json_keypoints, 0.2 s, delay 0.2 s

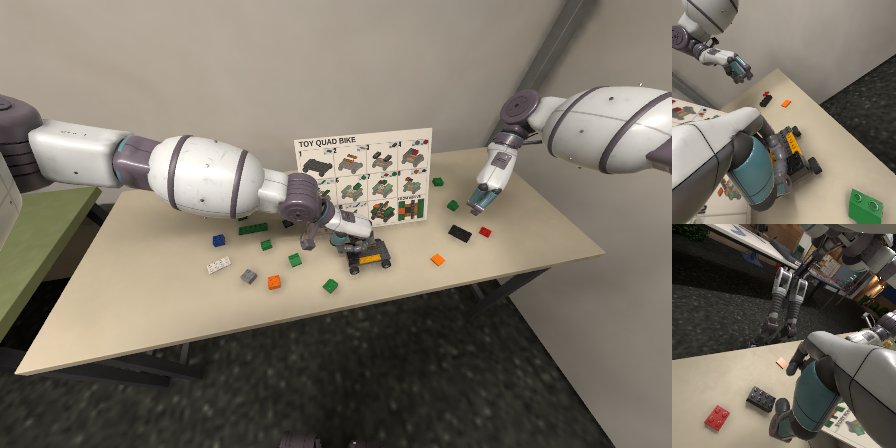R 721 -356 128, 1 -1 -100, -85 53 -1, 26, tips 24 26 133, 25 90 135, 9 55 93. L 574 -5 54, 3 -6 -100, -29 95 -7, 0, tips 24 -48 130, 29 -63 131, 9 -54 86. Base. Head 6 51. Camera 215 8 606, 63 7 -77, 11 -99 0
{"right": {"points": [720.5, -355.0, 248.3, 740.5, -368.3, 128.5, 701.8, -343.8, 128.1], "thumb": [24.1, 26.2, 133.3], "index": [24.9, 90.4, 134.9], "middle": [8.6, 54.5, 92.6]}, "left": {"points": [570.2, 1.9, 174.1, 570.8, 4.3, 53.7, 576.6, -14.8, 55.0], "thumb": [23.7, -47.8, 129.7], "index": [28.5, -63.4, 131.3], "middle": [9.0, -54.4, 85.9]}, "base": [0.0, 0.0, 0.000], "head": [0.109, 0.885]}

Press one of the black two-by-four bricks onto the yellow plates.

{"right": {"points": [723.4, -355.0, 247.0, 743.1, -368.4, 127.2, 704.4, -343.9, 126.9], "thumb": [23.8, 25.8, 133.1], "index": [24.9, 90.5, 134.9], "middle": [8.0, 54.4, 92.5]}, "left": {"points": [570.1, 4.2, 158.6, 570.2, 7.5, 38.3, 576.1, -11.6, 39.4], "thumb": [25.2, -53.3, 129.2], "index": [28.5, -58.4, 131.3], "middle": [9.0, -54.4, 83.6]}, "base": [0.1, 0.0, 0.000]}
